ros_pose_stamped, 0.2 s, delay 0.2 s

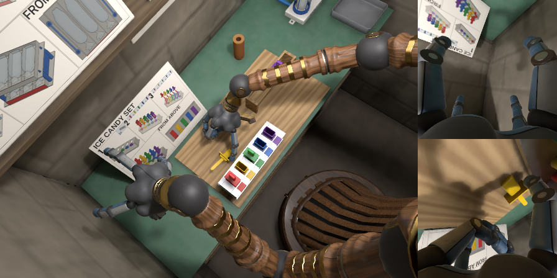R 638 278 43, -5 59 -81, -6 81 59, 0, tips 0 35 114, 110 0 179, -1 -8 138, -30 0 179. L 565 576 422, 59 40 -71, -80 12 -59, 195, tips 0 110 179, 110 0 179, 0 -110 179, -110 0 179. Base. Camera 271 431 1211, 31 -11 -94, -63 -77 -11
right_pose: {position: {x: 0.6378, y: 0.2775, z: 0.0434}, orientation: {x: 0.035, y: -0.950, z: -0.309, w: 0.013}}
right_gripper: {position: 0.0000}
right_thumb: {thumb_x: 0.0000, thumb_y: 0.0354, thumb_z: 0.1144}
right_index: {index_x: 0.1098, index_y: 0.0000, index_z: 0.1786}
right_middle: {middle_x: -0.0009, middle_y: -0.0076, middle_z: 0.1381}
right_ring: {ring_x: -0.0299, ring_y: 0.0005, ring_z: 0.1788}
left_pose: {position: {x: 0.5655, y: 0.5759, z: 0.4223}, orientation: {x: -0.659, y: 0.647, z: -0.076, w: 0.375}}
left_gripper: {position: 0.1954}
left_thumb: {thumb_x: 0.0000, thumb_y: 0.1098, thumb_z: 0.1788}
left_index: {index_x: 0.1098, index_y: 0.0000, index_z: 0.1788}
left_middle: {middle_x: 0.0000, middle_y: -0.1098, middle_z: 0.1788}
left_ring: {ring_x: -0.1098, ring_y: 0.0000, ring_z: 0.1788}
base: {forward: 0.0000, left: 0.0000, turn_left: 0.000}

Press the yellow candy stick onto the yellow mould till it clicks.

right_pose: {position: {x: 0.6380, y: 0.2806, z: 0.0328}, orientation: {x: 0.035, y: -0.950, z: -0.309, w: 0.011}}
right_thumb: {thumb_x: 0.0000, thumb_y: 0.0346, thumb_z: 0.1212}
right_index: {index_x: 0.1095, index_y: 0.0000, index_z: 0.1786}
right_middle: {middle_x: -0.0004, middle_y: -0.0145, middle_z: 0.1273}
right_ring: {ring_x: -0.0300, ring_y: 0.0004, ring_z: 0.1788}
left_pose: {position: {x: 0.5655, y: 0.5756, z: 0.4224}, orientation: {x: -0.659, y: 0.647, z: -0.076, w: 0.375}}
base: {forward: -0.0001, left: 0.0000, turn_left: 0.000}
